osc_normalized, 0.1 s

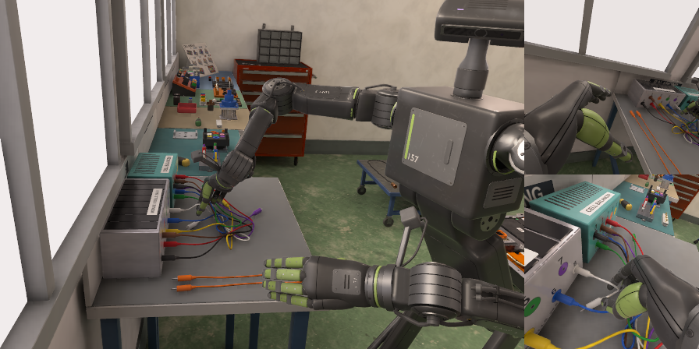R 530 -389 54, 39 -12 -91, -29 -96 0, 7, tips 15 31 124, 15 62 126, 6 44 74, -10 40 66, -22 39 59. L 526 161 191, -2 -85 -53, -96 17 -23, 96, tips 15 12 123, 21 -106 124, 4 -106 125, -13 -107 122, -28 -104 102. Base. Camera 872 685 602, -42 -83 -36, -90 42 6

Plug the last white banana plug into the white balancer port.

[0.002, 0.000, 0.008, -0.004, -0.016, 0.032, 0.86, 0.000, 0.000, 0.000, 0.000, 0.000, 0.000, 0.000, 0.000, 0.000, 0.000, 0.000, 0.000, 0.000, 0.000, 0.000, 0.000, 0.000, 0.000, 0.000, 0.000, 0.000, -1.00, 0.000, 0.000, 0.000, 0.000, 0.000, 0.000, 0.000, 0.000, 0.000, 0.000, 0.000, 0.000, 0.000, 0.000, 0.000, 0.000, 0.000, 0.000]
